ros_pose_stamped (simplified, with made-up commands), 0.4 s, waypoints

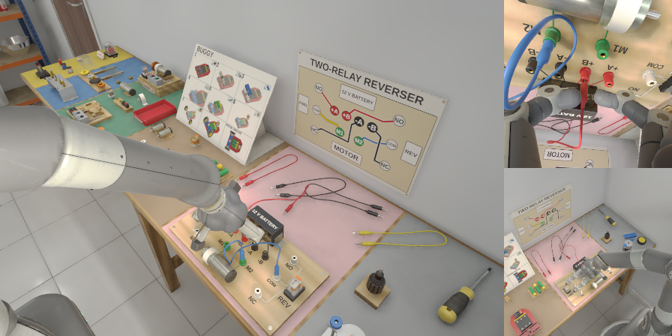R 540 2 909, 40 3 -92, -12 99 -2, 14, tips 0 -20 158, 30 124 157, 0 17 160, -30 124 157. Base. Camera 212 -388 1553, 52 54 -66, 70 -72 -3
pose: {position: {x: 0.5404, y: 0.0025, z: 0.9088}, orientation: {x: -0.061, y: 0.977, z: 0.002, w: 0.205}}
gripper: {position: 0.0145}
thumb: {thumb_x: 0.0000, thumb_y: -0.0203, thumb_z: 0.1577}
index: {index_x: 0.0303, index_y: 0.1241, index_z: 0.1575}
middle: {middle_x: 0.0000, middle_y: 0.0175, middle_z: 0.1600}
ring: {ring_x: -0.0303, ring_y: 0.1240, ring_z: 0.1573}
base: {forward: 0.0000, left: 0.0000, turn_left: 0.000}

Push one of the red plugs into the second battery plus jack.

pose: {position: {x: 0.5472, y: -0.0015, z: 0.9227}, orientation: {x: -0.061, y: 0.998, z: -0.002, w: 0.003}}
gripper: {position: 0.0152}
thumb: {thumb_x: 0.0000, thumb_y: -0.0201, thumb_z: 0.1578}
index: {index_x: 0.0303, index_y: 0.1244, index_z: 0.1576}
middle: {middle_x: 0.0000, middle_y: 0.0176, middle_z: 0.1597}
ring: {ring_x: -0.0303, ring_y: 0.1245, ring_z: 0.1572}
base: {forward: 0.0001, left: 0.0000, turn_left: 0.000}
